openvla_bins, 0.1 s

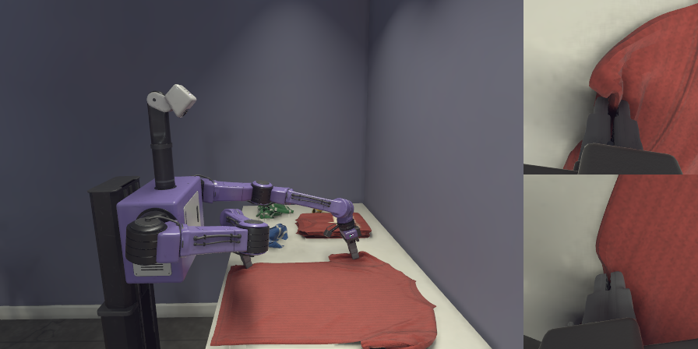R -56 359 1381, 28 90 32, 53 14 -84, 3. L 383 332 1421, 29 94 19, 5 18 -98, 7. Base. Camera 1456, -3 -98 -21

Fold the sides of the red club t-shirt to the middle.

127 124 122 128 138 135 1 127 120 119 130 130 128 22 128 128 128
